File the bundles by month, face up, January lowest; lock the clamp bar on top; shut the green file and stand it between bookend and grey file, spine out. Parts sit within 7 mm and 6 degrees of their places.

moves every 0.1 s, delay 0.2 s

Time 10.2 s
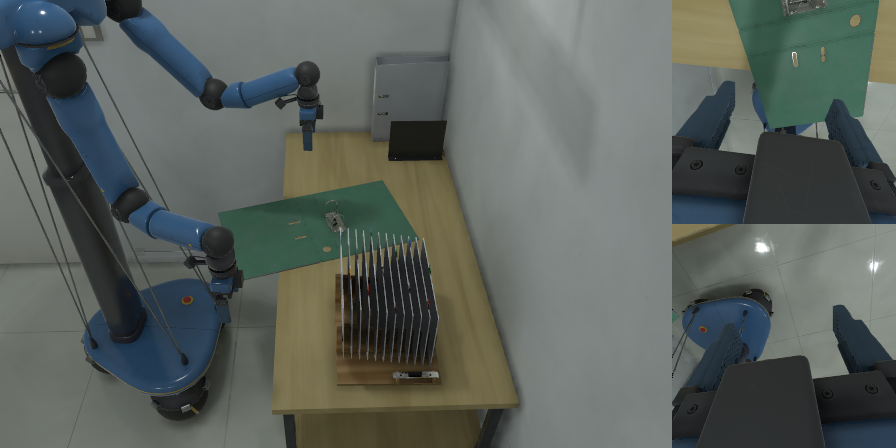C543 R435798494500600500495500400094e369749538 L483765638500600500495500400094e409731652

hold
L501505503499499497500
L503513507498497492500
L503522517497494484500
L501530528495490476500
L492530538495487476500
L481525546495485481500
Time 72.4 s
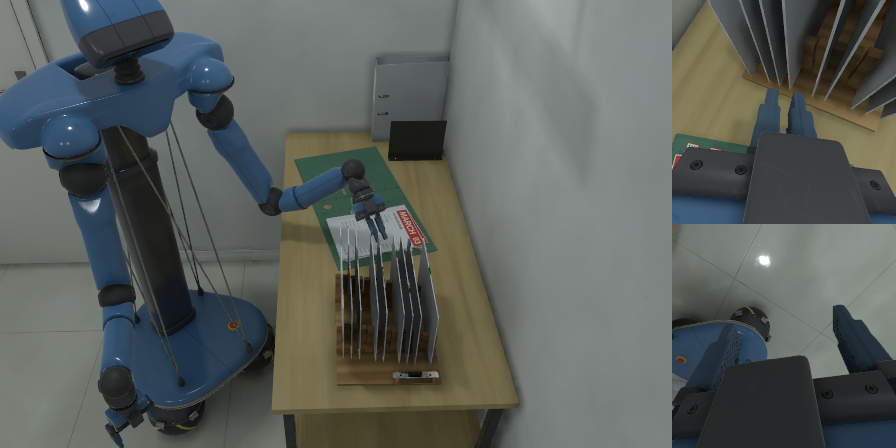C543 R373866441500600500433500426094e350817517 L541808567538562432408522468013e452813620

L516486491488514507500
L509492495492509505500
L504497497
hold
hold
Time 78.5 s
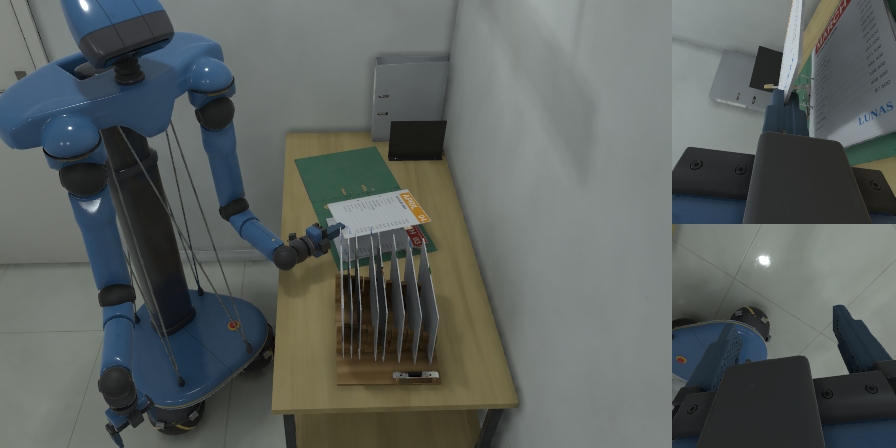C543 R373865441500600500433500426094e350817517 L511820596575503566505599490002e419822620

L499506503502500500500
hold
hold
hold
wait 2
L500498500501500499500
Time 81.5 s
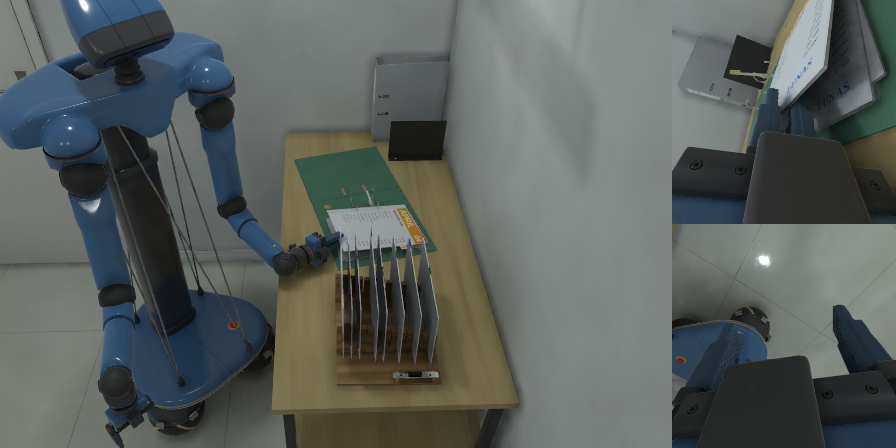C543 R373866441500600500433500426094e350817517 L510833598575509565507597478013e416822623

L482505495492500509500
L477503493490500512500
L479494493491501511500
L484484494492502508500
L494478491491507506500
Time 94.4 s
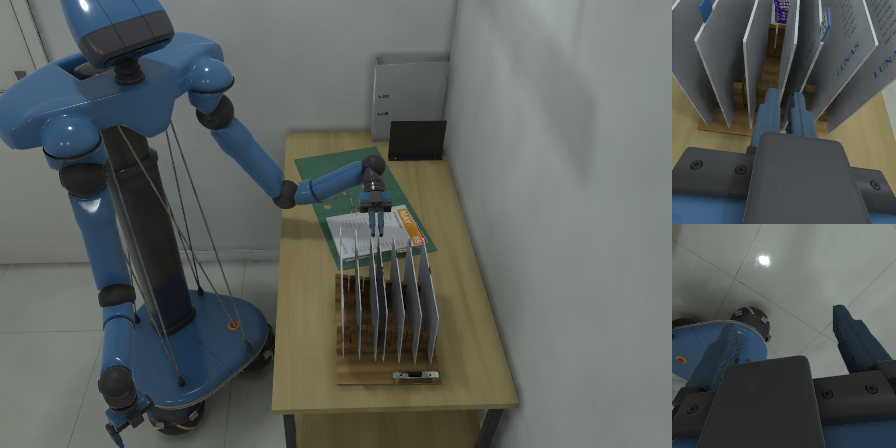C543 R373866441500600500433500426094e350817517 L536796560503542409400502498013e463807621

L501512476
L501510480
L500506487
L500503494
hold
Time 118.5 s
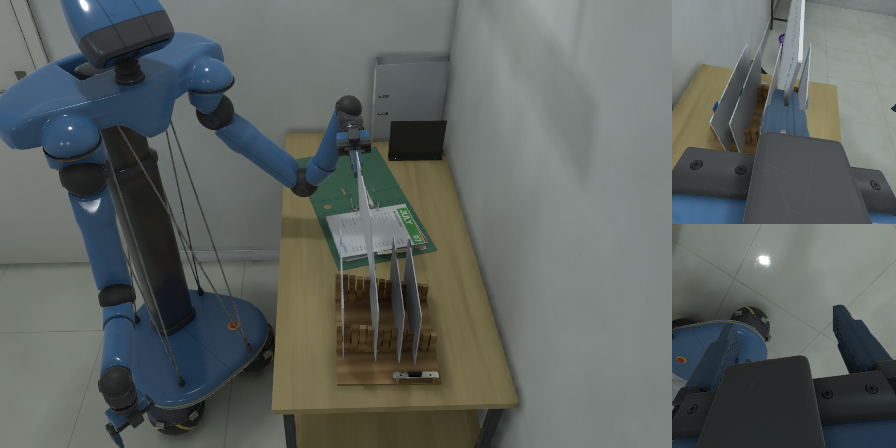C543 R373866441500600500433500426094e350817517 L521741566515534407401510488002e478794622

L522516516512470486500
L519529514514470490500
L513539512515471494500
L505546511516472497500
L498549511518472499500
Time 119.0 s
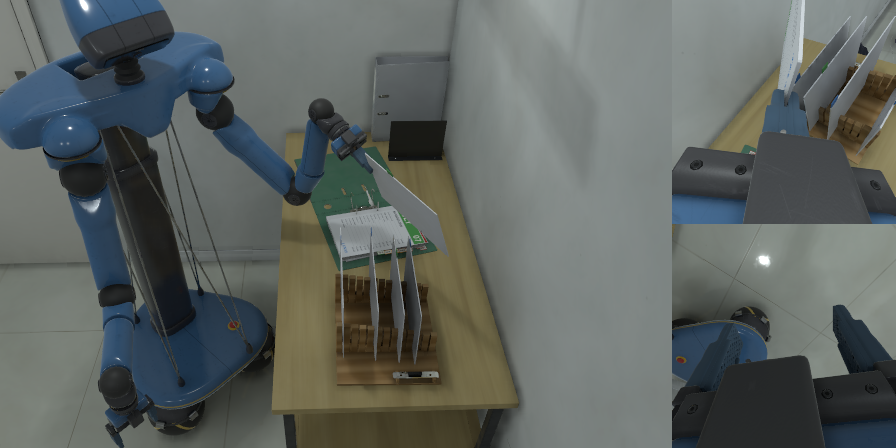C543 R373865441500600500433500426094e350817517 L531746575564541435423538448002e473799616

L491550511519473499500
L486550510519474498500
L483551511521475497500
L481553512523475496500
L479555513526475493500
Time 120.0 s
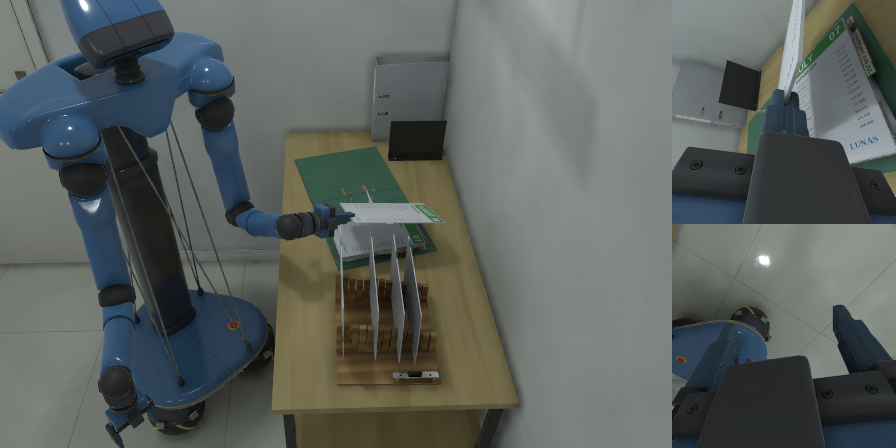C543 R373866441500600500433500426094e350817517 L517804589579523556498593464002e425820613

L491532515514498500500
L494528514510500502500
L496520510507500502500
L498513506505500501500
L499507503
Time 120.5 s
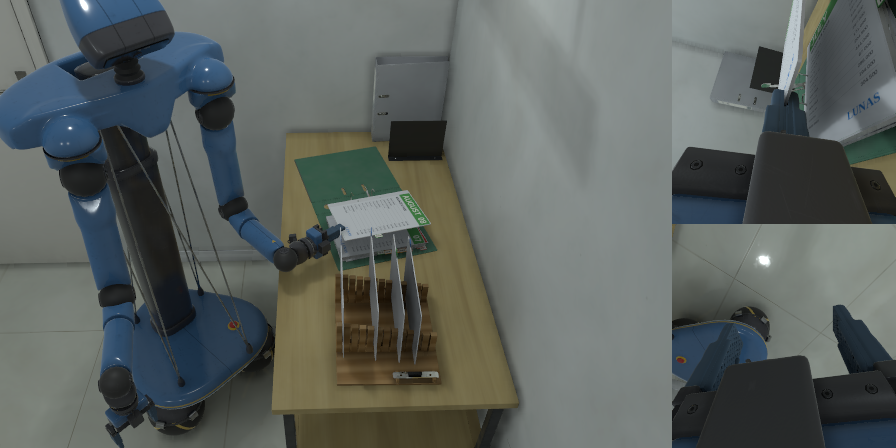C543 R373866441500600500433500426094e350817517 L511823597575502566503600493002e418822621

hold
hold
L500499501501499499500
hold
L500499500
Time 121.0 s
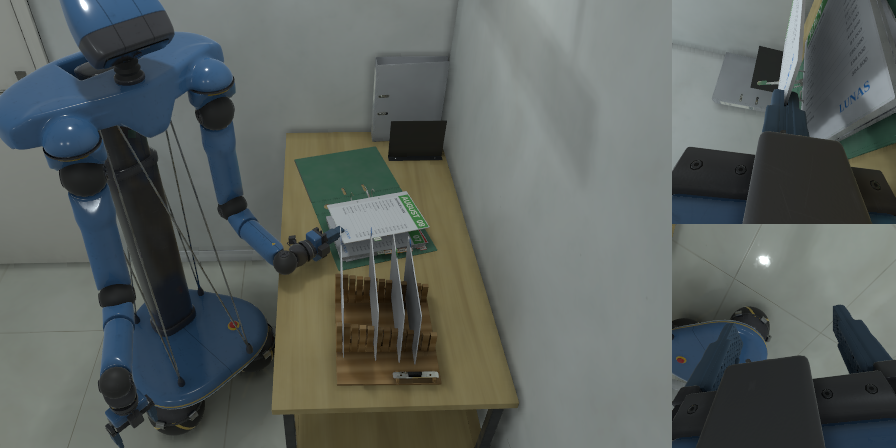C543 R373866441500600500433500426094e350817517 L510825598575501566502600496002e417822622

hold
L499501499
L499504499500501499500
L499507499
L499510500
L500512500496500498500
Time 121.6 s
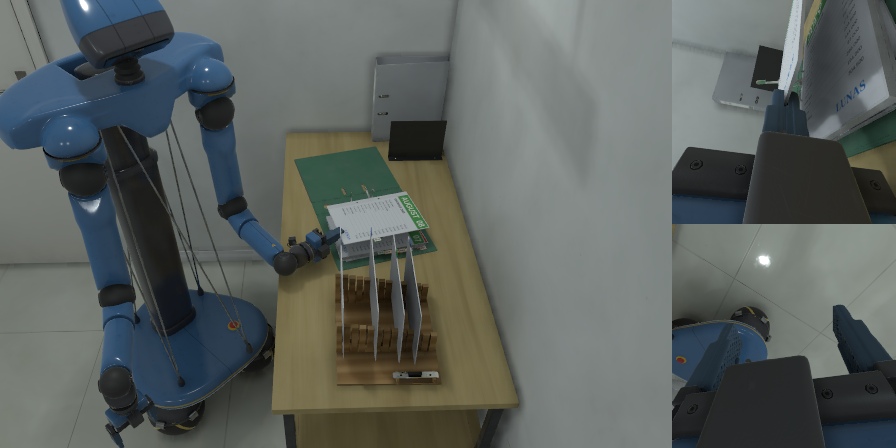C543 R373866441500600500433500426094e350817517 L510827598575501566503600496002e417822622

L500512499492500497500
L500509499491501498500
L499505501493500498500
L499502501496500498500
hold
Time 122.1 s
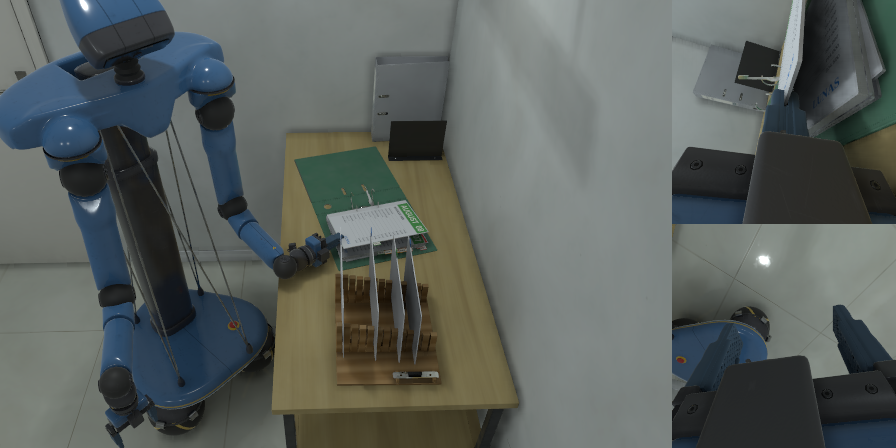C543 R373866441500600500433500426094e350817517 L510833598576506565505599486002e417822622

hold
L500499500500500500511
hold
hold
hold
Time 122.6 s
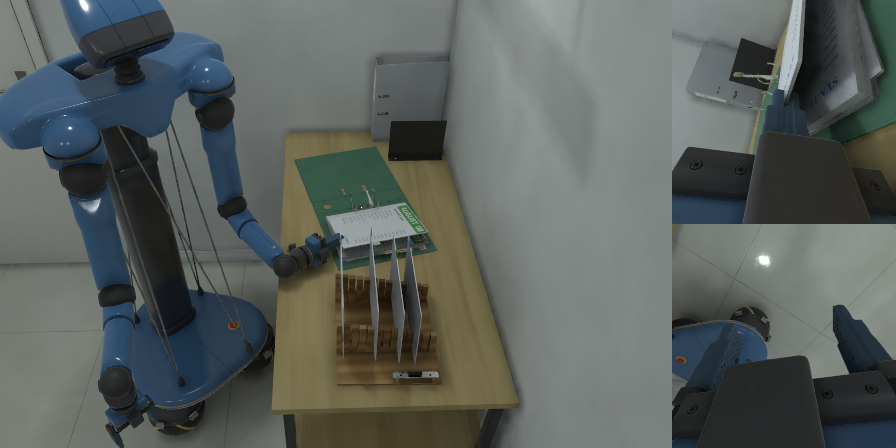C543 R373866441500600500433500426094e350817517 L510833598576507565506598483002e417822623

hold
L500500500
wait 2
L494501499498500502500
L487503497496500505500
L480501494494500507500
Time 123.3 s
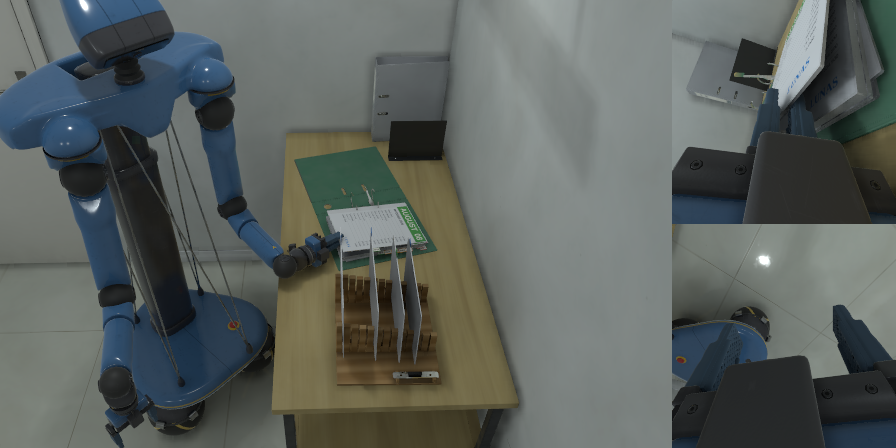C543 R373866441500600500433500426094e350817517 L510833598576507565506598483013e417822623

L476497493493500508500
L481488493494501507500
L490480493494504506500
L505478490490510507500
L519480486485516509500
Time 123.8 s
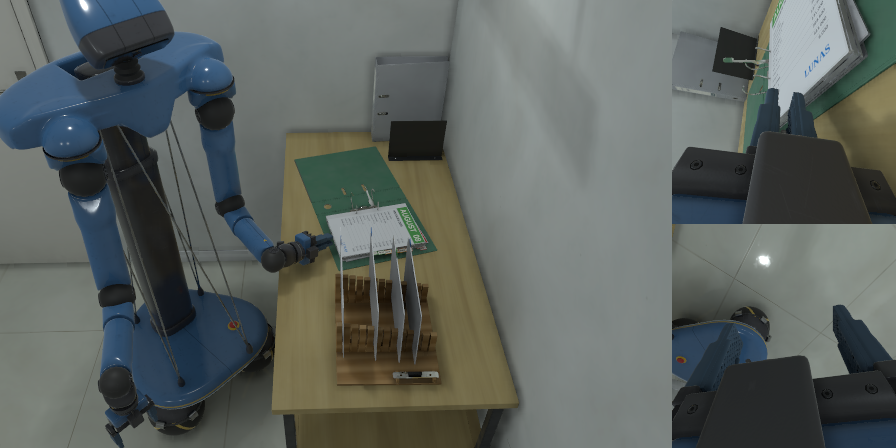C543 R373866441500600500433500426094e350817517 L500832595574522563494596473013e414822625

L529483481481521512500
L534485478478525513500
L534485477478526513500
L532485478478526512500
L531484478478525512500
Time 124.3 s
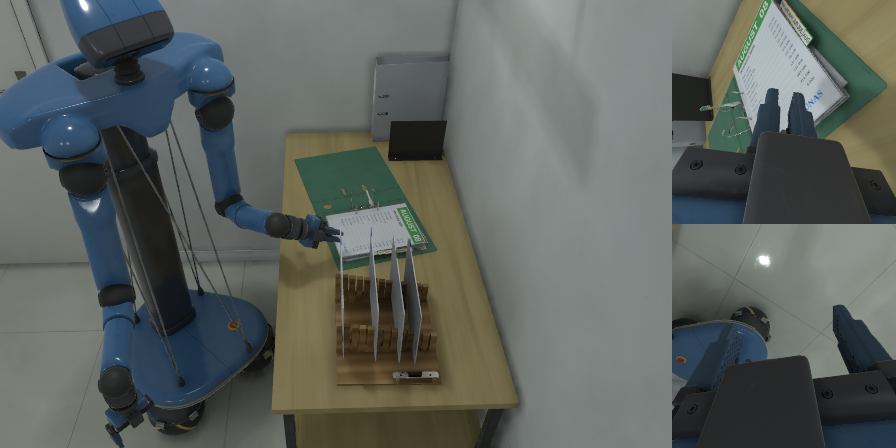C543 R373866441500600500433500426094e350817517 L511822586582552526464580453013e414822626

L529484479479524512500
L529483479479524512500
L529482479478525513500
L529480478477527514500
L528479478477528514500
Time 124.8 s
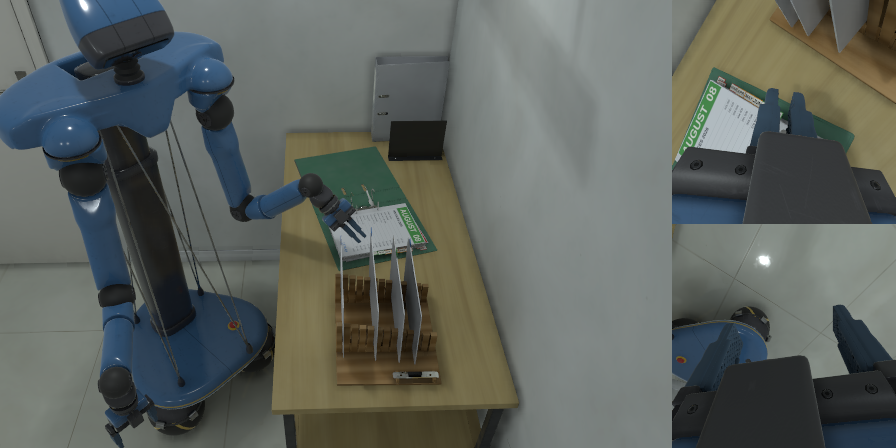C543 R373866441500600500433500426094e350817517 L527813574565568465425547453013e430820620

L527478480477527514500
L526478482478525514500
L521482486482520511500
L514487490487514508500
L506492495493508504500
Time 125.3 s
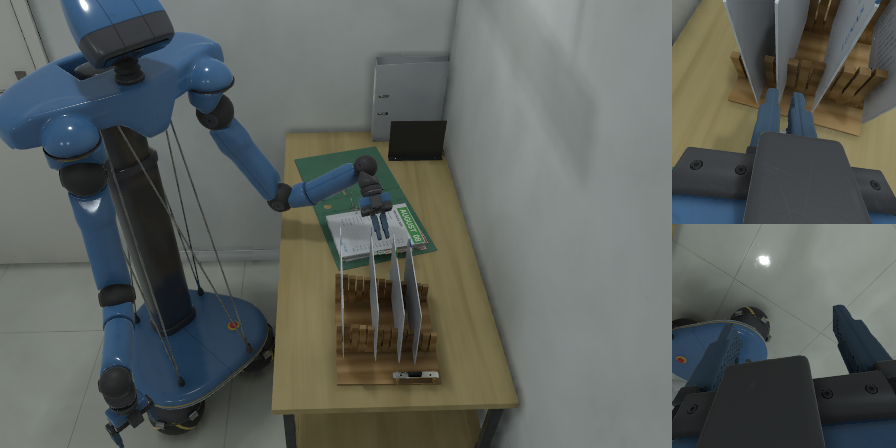C543 R373865441500600500433500426094e350817517 L543802563518553417402510485013e462808621

L501497498
hold
hold
hold
hold
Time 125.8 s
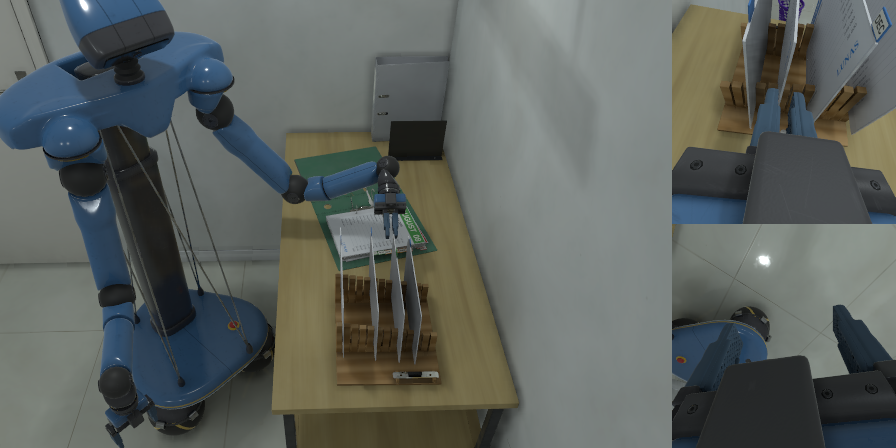C543 R373866441500600500433500426094e350817517 L547798561502542409400502498013e471801621

hold
L500500500
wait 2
L500502494
L501505487
L501509480
L501511477499501500500
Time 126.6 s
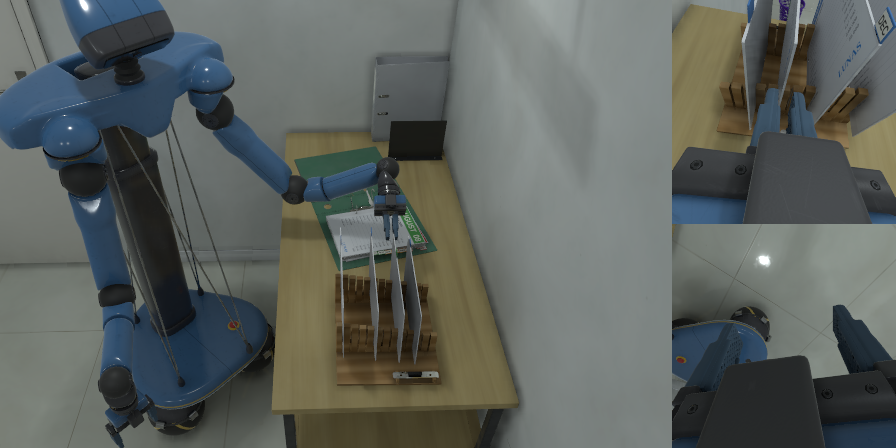C543 R373865441500600500433500426094e350817517 L547799559503542410400502498013e471801621

L500509480
L500506487
L499503494
hold
hold
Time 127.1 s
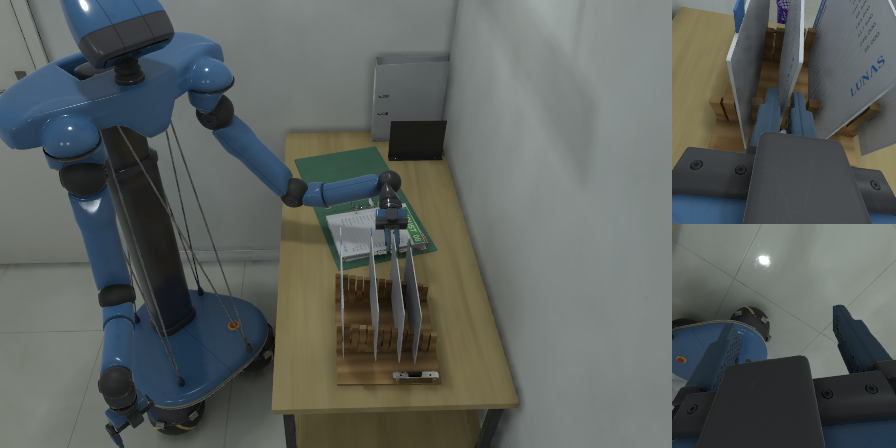C543 R373866441500600500433500426094e350817517 L547803549502542409400502499013e471801616

L500499500500500500487
hold
L500500500
hold
hold
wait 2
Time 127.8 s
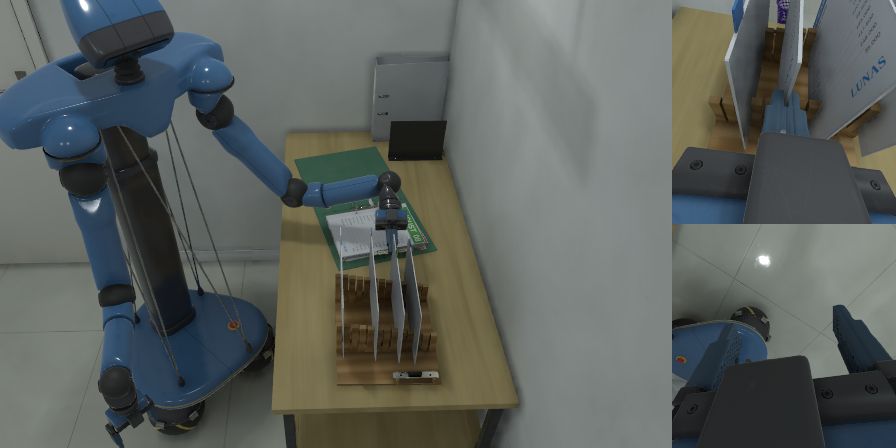C543 R373866441500600500433500426094e350817517 L547803549502542409400502499002e471801616

hold
L500489502500500500500
L499476504499500500500
L499457507497500500500
L499443509496500500500
L498434511495501500500
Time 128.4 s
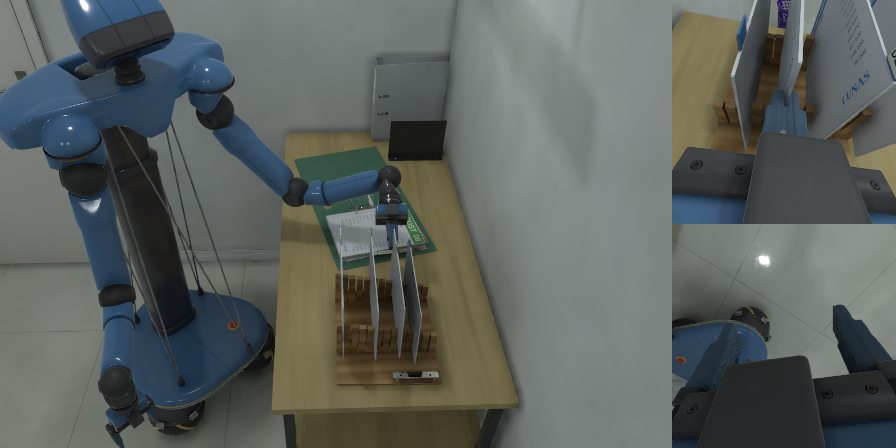C543 R373866441500600500433500426094e350817517 L547797550502542409400501499002e472800616

L498433512495500500500
L499434514496498498500
L498436514497496495500
L497445515500491489500
L496458516504485483500
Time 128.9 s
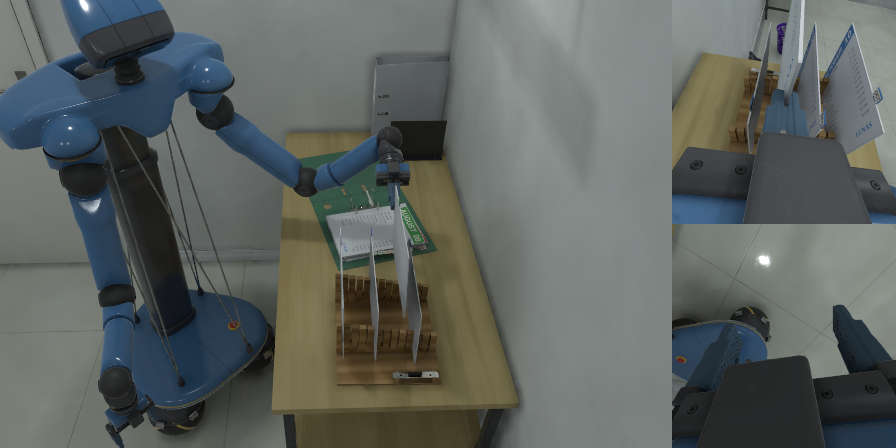C543 R373866441500600500433500426094e350817517 L547761557505536407400504497002e481791618

L494478516510479481500
L491498515514474482500
L489518515516471487500
L488532515516470492500
L485541516516470495500
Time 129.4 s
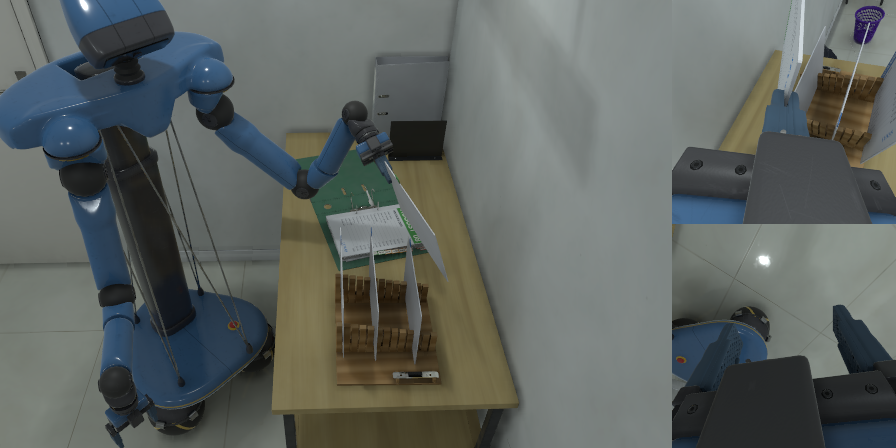C543 R373865441500600500433500426094e350817517 L543749566550544425414537464002e480793617

L482545517515470497500
L480547518515470498500
L479547519516471497500
L478549519519472495500
L477552520522473494500
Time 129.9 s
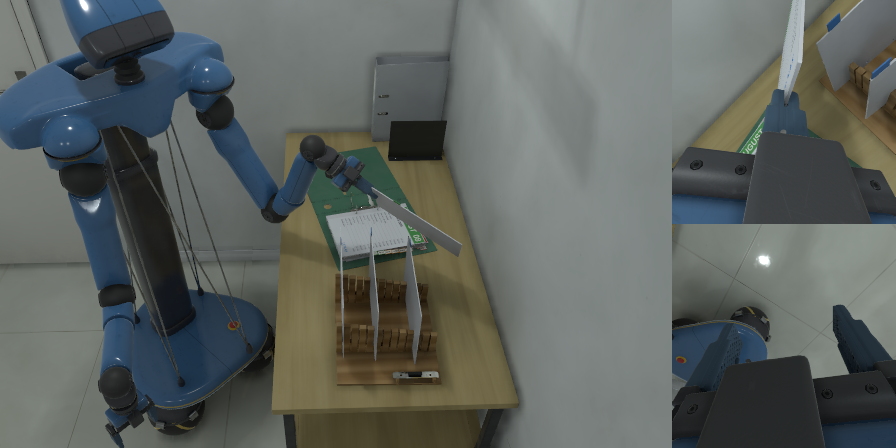C543 R373866441500600500433500426094e350817517 L534771575582554481448558437002e456809605

L475553520525474492500
L474553520528476491500
L473550519529479490500
L472545519527482489500
L476539518523488490500
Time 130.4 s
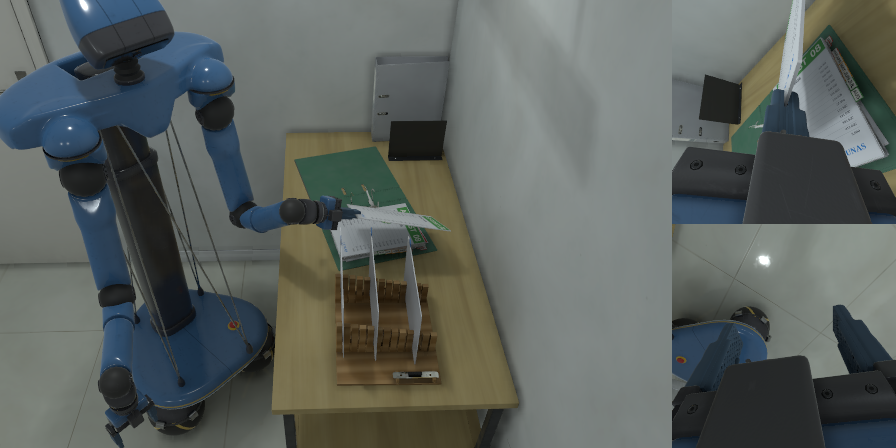C543 R373866441500600500433500426094e350817517 L521799586582534545488588455002e429819610

L482535516519493494500
L489532515515497498500
L494529514511499501500
L497523511508499502500
L498514507505500502500
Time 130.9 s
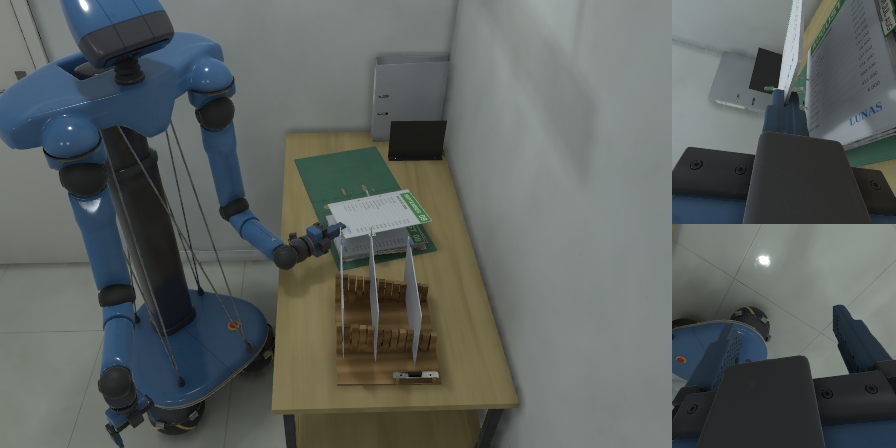C543 R373866441500600500433500426094e350817517 L511818595576504565505599488002e419822620

L498507504503500501500
L499502501
hold
L500499500500500499500
hold
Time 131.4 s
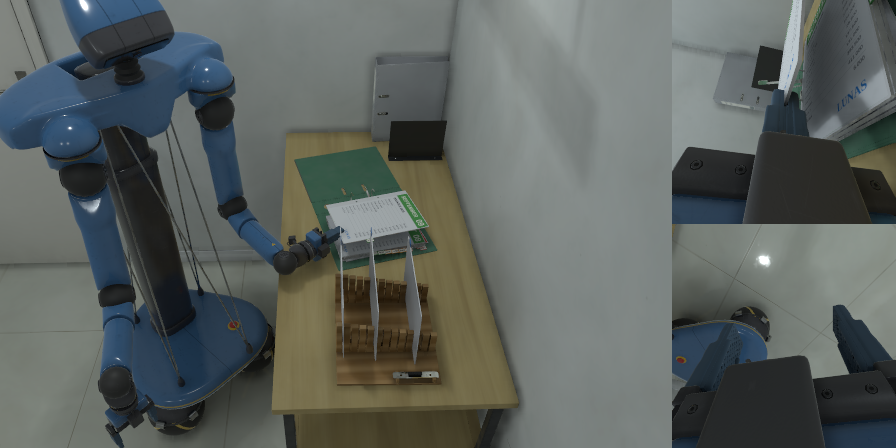C543 R373866441500600500433500426094e350817517 L510825598575501566502600496002e417822622

hold
L500502500
L500506500
L500511500499501498500
L500514500496501498500
L500514500493500498500
L500510500491500497500
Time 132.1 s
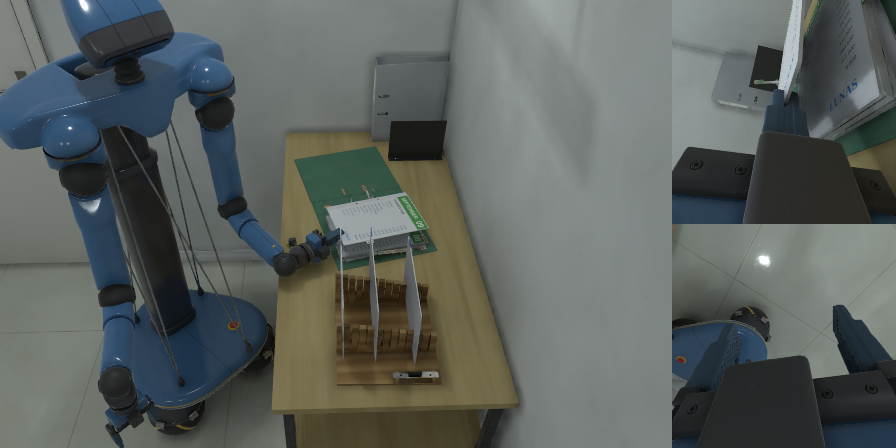C543 R373866441500600500433500426094e350817517 L510828598576501566503600495002e417822622

L500505501494500498500
hold
hold
hold
hold
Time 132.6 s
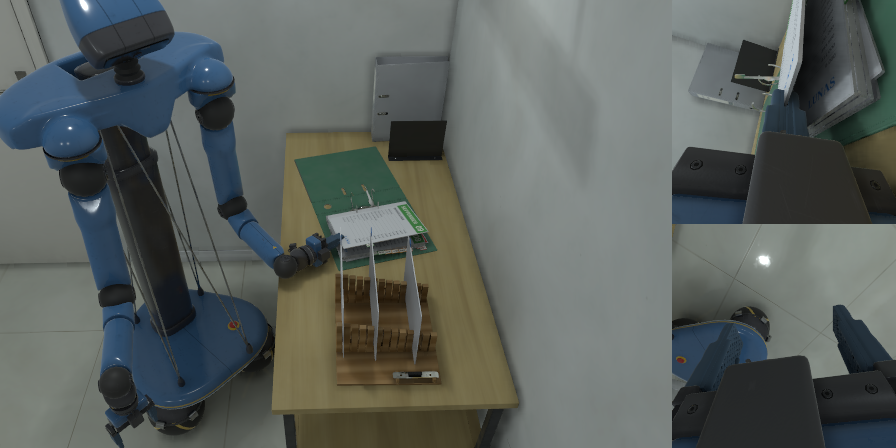C543 R373866441500600500433500426094e350817517 L510833598576506565506599485002e417822623

hold
hold
hold
L499499500500500499511
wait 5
L494501499498500503500
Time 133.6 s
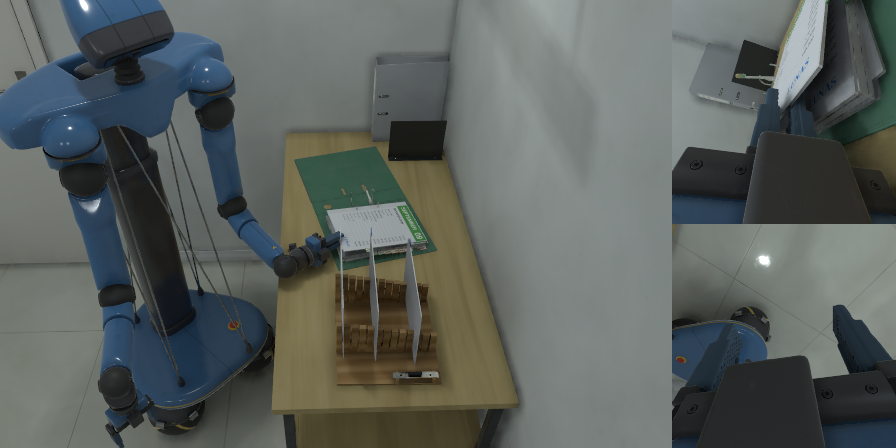C543 R373866441500600500433500426094e350817517 L510833598576505565506599485013e417822623

L487502497496500505500
L480499494494500507500
L476495493493500508500
L479487492493502507500
L486479492493504506500
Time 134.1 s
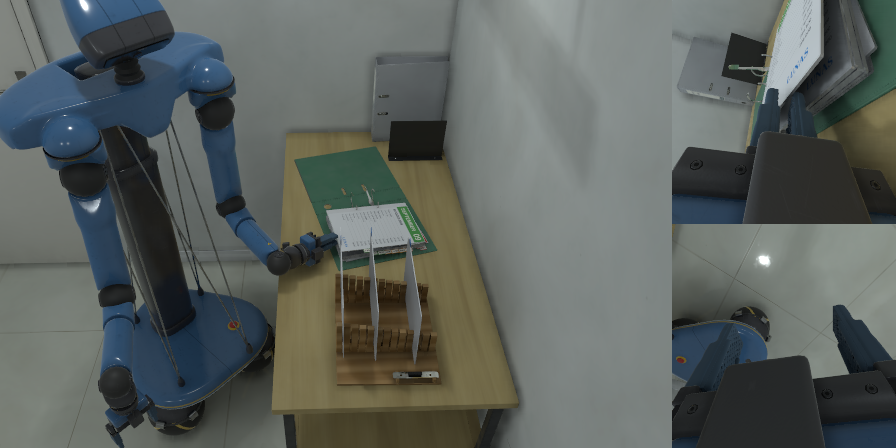C543 R373866441500600500433500426094e350817517 L504833596575516564498597478013e415822624

L496477490490510508500
L504477486486516510500
L509479481481521511500
L511481478478525513500
L510481477477526514500
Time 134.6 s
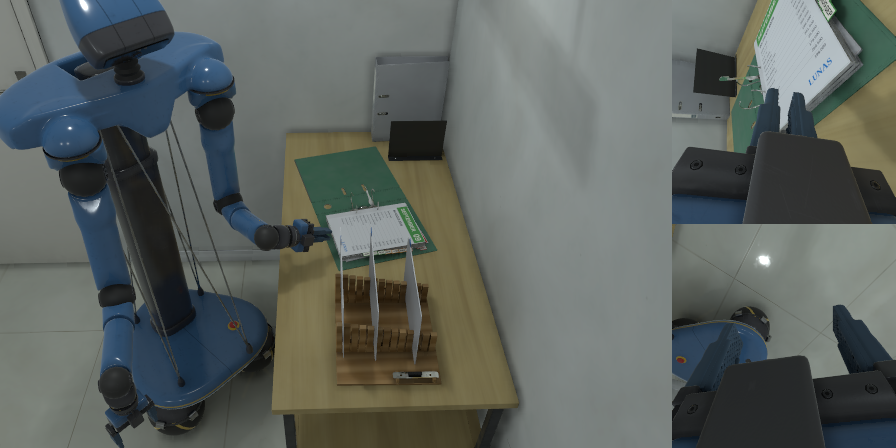C543 R373866441500600500433500426094e350817517 L500822590581541543476589461013e412822628

L508481476477526513500
L507481476478525513500
L506480477478525513500
L505480477478525513500
L505479478479524513500
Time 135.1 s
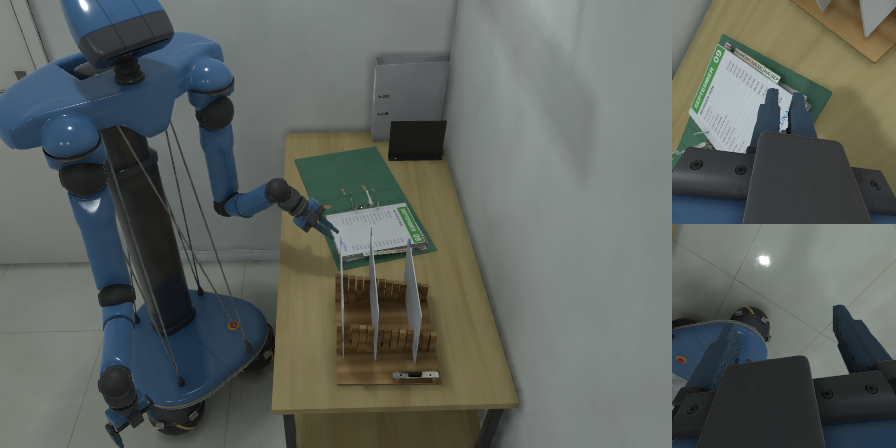C543 R373865441500600500433500426094e350817517 L505813579575565487438561450013e412822628

L504478478479525513500
L503477478478526513500
L502476479477525513500
L501475480478525514500
L501477485482521512500
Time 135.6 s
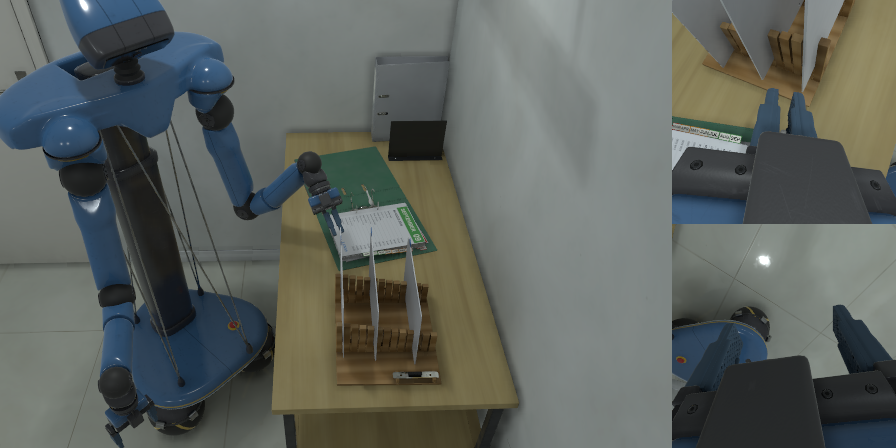C543 R373866441500600500433500426094e350817517 L508800566535560428406521473013e430820622

L501483490487515508500
L500491494492509504500
L499496497
hold
hold
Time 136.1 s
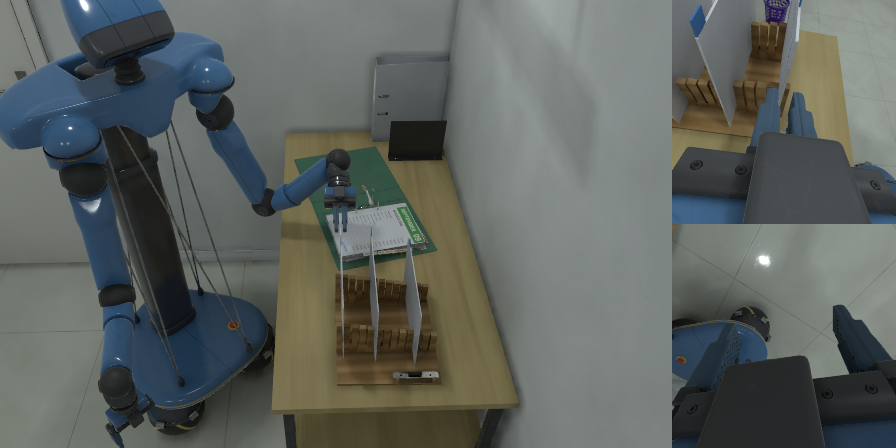C543 R373866441500600500433500426094e350817517 L509791560502543410400502498013e445816622

hold
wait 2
L500501500
hold
hold
L500500499
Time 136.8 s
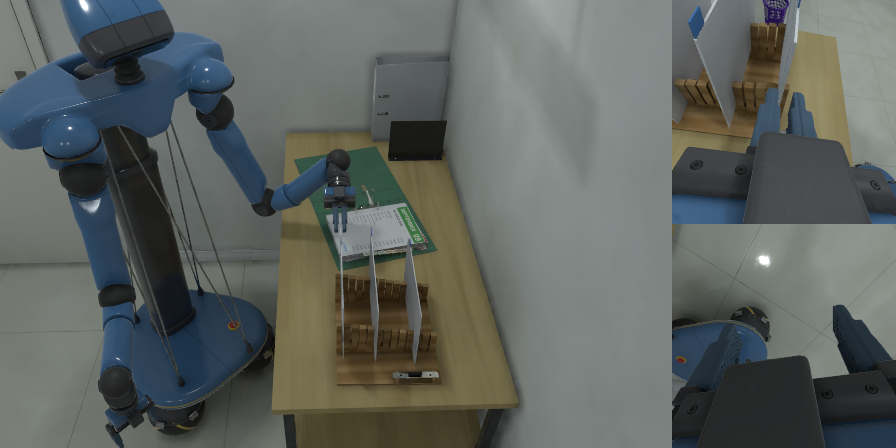C543 R373866441500600500433500426094e350817517 L508791560503543410400502498013e445816622

L500503494
L500506488499500501500
L500509481
L500511477
L500509480
L500506487
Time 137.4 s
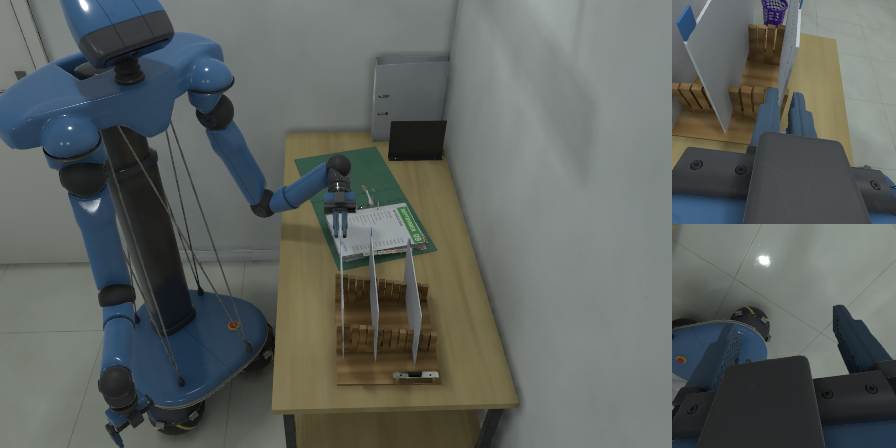C543 R373865441500600500433500426094e350817517 L509794554502542409400501498013e444816621

L500502494
hold
hold
L500500500500500500487
hold
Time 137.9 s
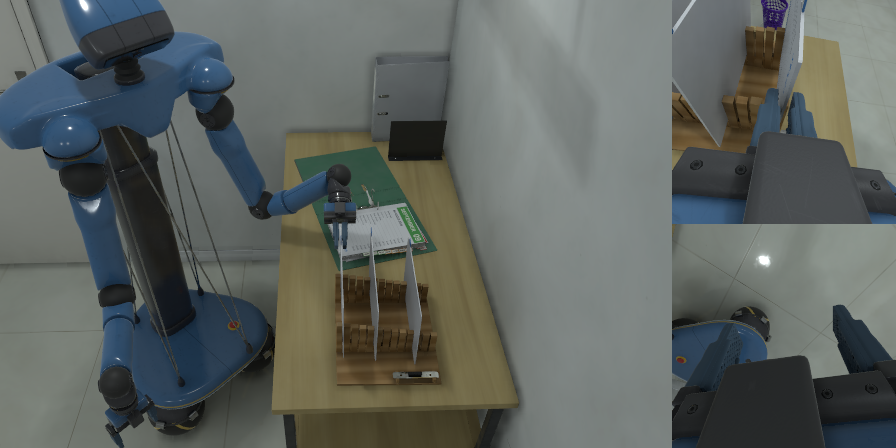C543 R373866441500600500433500426094e350817517 L509796548502542409400501498013e443817619

hold
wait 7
L500499501
hold
hold
hold
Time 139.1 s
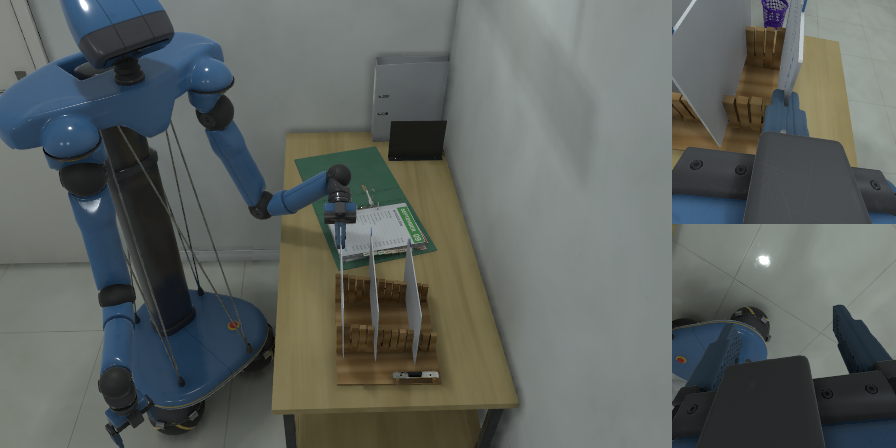C543 R373866441500600500433500426094e350817517 L509797548502542409400501498002e443817619

L499489501
L499476501
L499459501
L499444501
L498435501498500499500
L499433501496500499500
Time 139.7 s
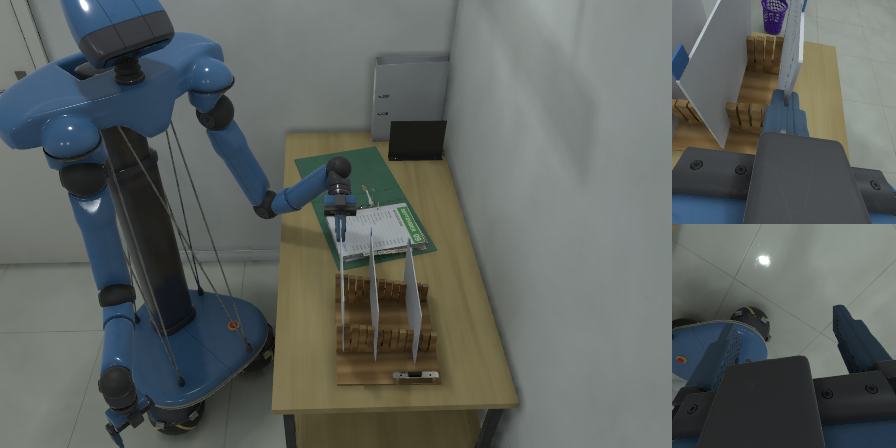C543 R373866441500600500433500426094e350817517 L509787549502543410400501498002e449814617

L501434501495499499500
L504438501496496498500
L514448500498488495500
L524460501500480492500
L533473505502473490500
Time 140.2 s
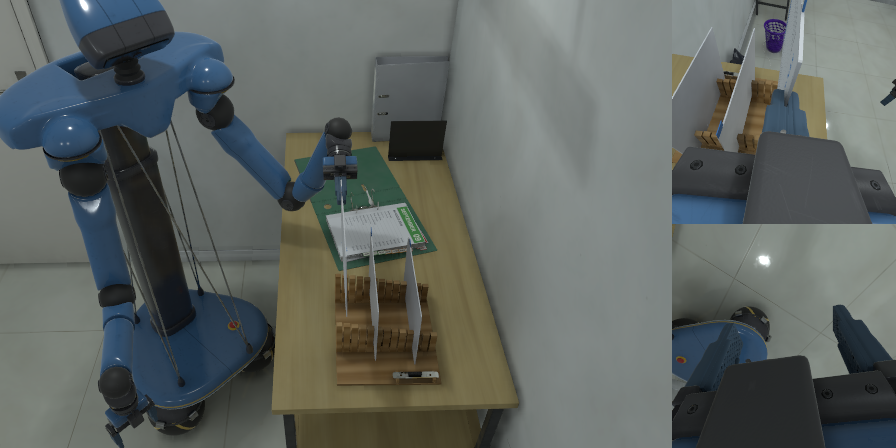C543 R373866441500600500433500426094e350817517 L509752549506539408400503495002e471800612

L539486509504467489500
L540500514507465492500
L537513517510465495500
L532530519513466499500
L525546520516467502500
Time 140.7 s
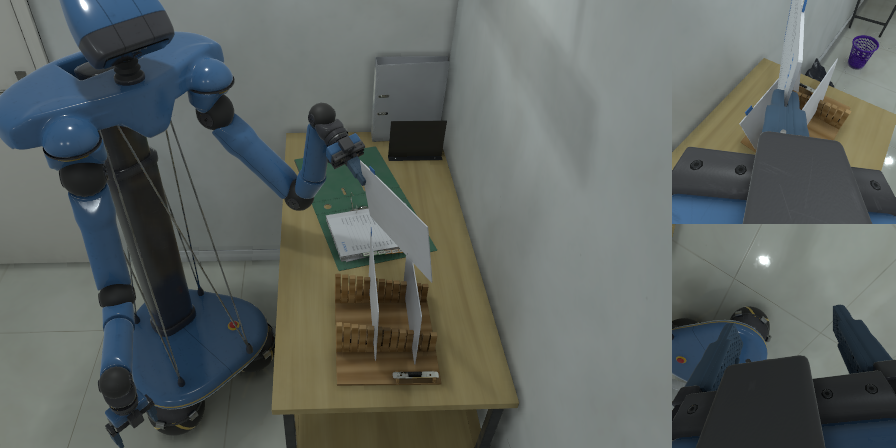C543 R373866441500600500433500426094e350817517 L527740553557541429418521446002e475793602

L516558520519470504500
L508565519522472504500
L499567520524475503500
L490566522525478502500
L482563525526481500500
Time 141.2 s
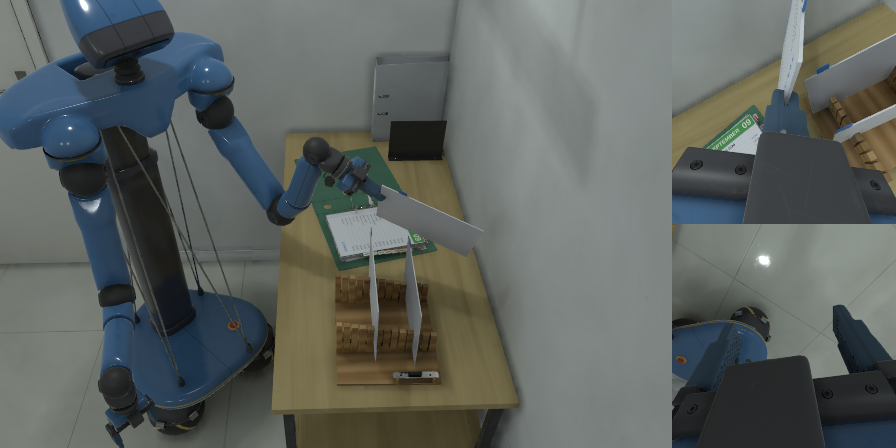C543 R373866441500600500433500426094e350817517 L539761562581555482456539419002e460801593

L476559528528484498500
L470552532529486495500
L465545534530488492500
L462537534529492491500
L463532532528495491500
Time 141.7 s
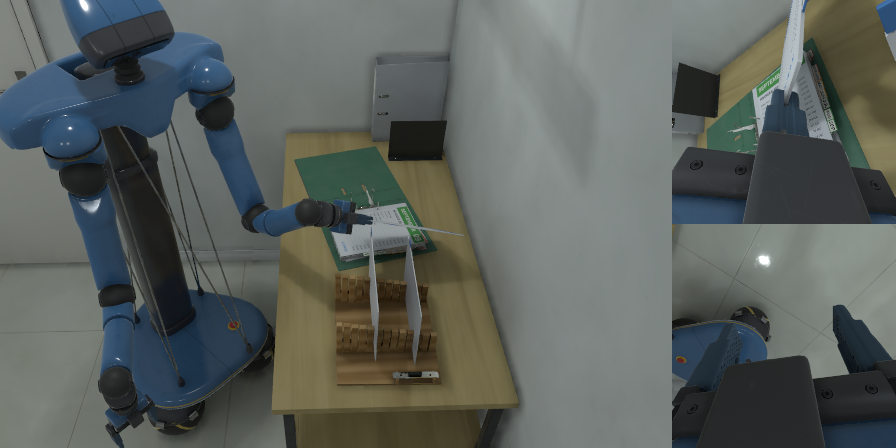C543 R373866441500600500433500426094e350817517 L529797578577545545488580441002e438814600

L470529528524497493500
L480528522519498496500
L489528517514499500500
L494527513510500502500
L497520510507500502500
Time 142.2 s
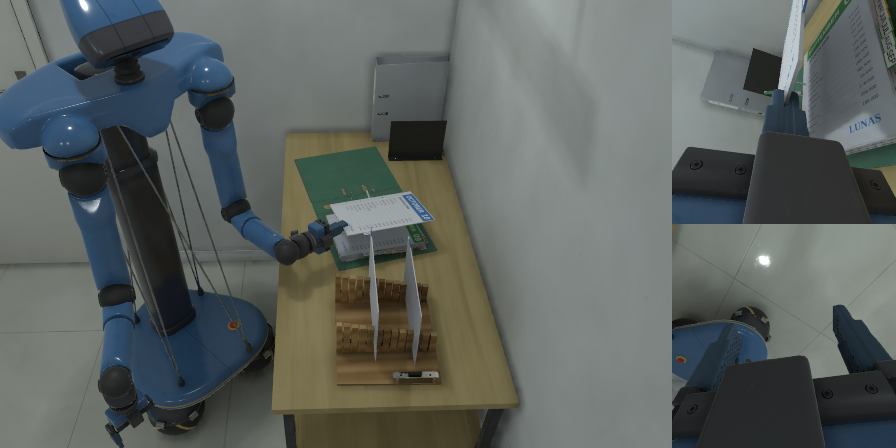C543 R373865441500600500433500426094e350817517 L513814593576509565505598481002e420821618

L498512507505500501500
L498506503
L499501501
L500499500
L500499500501500499500
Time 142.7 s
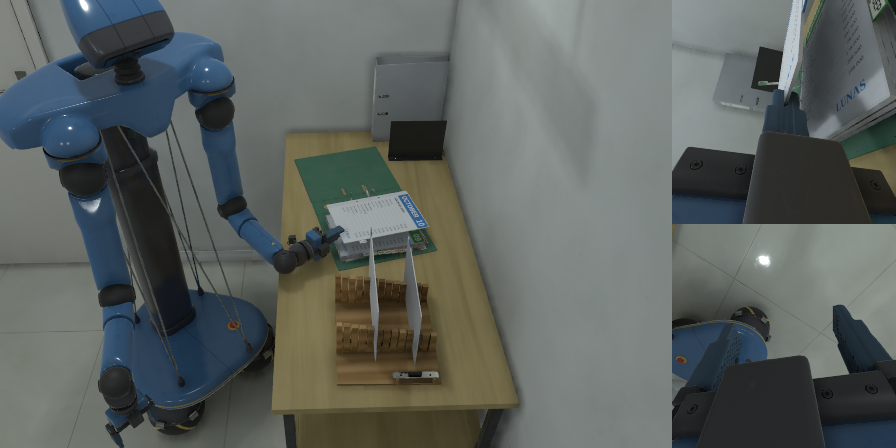C543 R373865441500600500433500426094e350817517 L510825598576501566502600496002e416822623

hold
L500499500
L500500500
L500503500
L500506500500500499500
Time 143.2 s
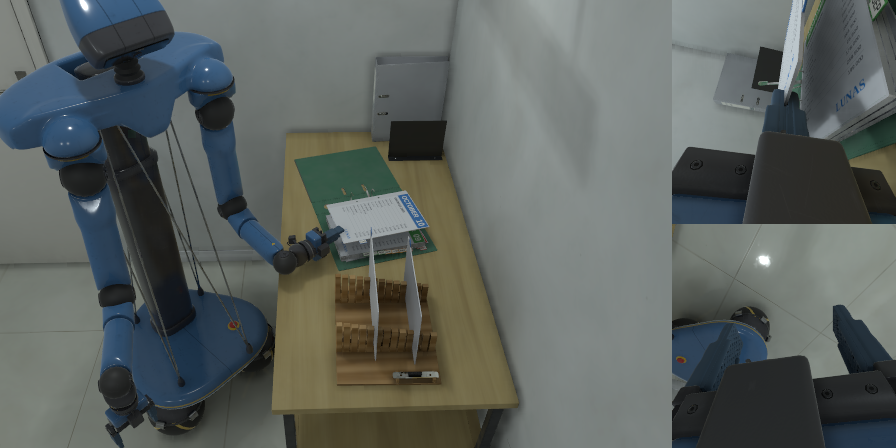C543 R373866441500600500433500426094e350817517 L510825598576501566502600497002e416822623

L500511500498500498500
L500515500496500498500
L500514500494500498500
L500510500492500498500
L499505500
